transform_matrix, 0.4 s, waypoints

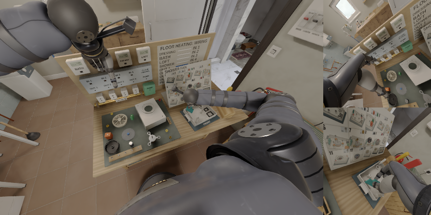R 423 -402 152, 1 0 -100, 42 -91 1, 0, tips 15 38 124, 16 57 125, 7 45 62, -10 43 56, -22 41 51. L 514 -22 460, 0 0 -100, -100 0 0, 96, tips 15 12 123, 21 -106 124, 4 -106 125, -13 -107 122, -28 -104 102. Base. Head -27 53. Camera 117 -34 714, 54 -28 -79, -45 -89 0
right matrix: 0.908 0.419 0.006 0.423 0.419 -0.908 -0.003 -0.402 0.004 0.005 -1.000 0.152; gripper: 0.000; thumb: 0.015 0.038 0.124; index: 0.016 0.057 0.125; middle: 0.007 0.045 0.062; ring: -0.010 0.043 0.056; little: -0.022 0.041 0.051
left matrix: 0.000 -1.000 0.000 0.514 -1.000 0.000 0.000 -0.022 0.000 0.000 -1.000 0.460; gripper: 0.096; thumb: 0.015 0.012 0.123; index: 0.021 -0.106 0.124; middle: 0.004 -0.106 0.125; ring: -0.013 -0.107 0.122; little: -0.028 -0.104 0.102
base: 0.000 0.000 0.000
head: -0.472 0.917

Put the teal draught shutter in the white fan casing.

right matrix: 1.000 0.011 0.002 0.419 0.011 -1.000 -0.006 -0.424 0.002 0.006 -1.000 0.128; thumb: 0.016 0.052 0.119; index: 0.018 0.043 0.120; ring: -0.010 0.042 0.056; little: -0.021 0.041 0.052
left matrix: 0.000 -1.000 -0.001 0.514 -1.000 0.000 0.000 -0.021 0.000 0.001 -1.000 0.460
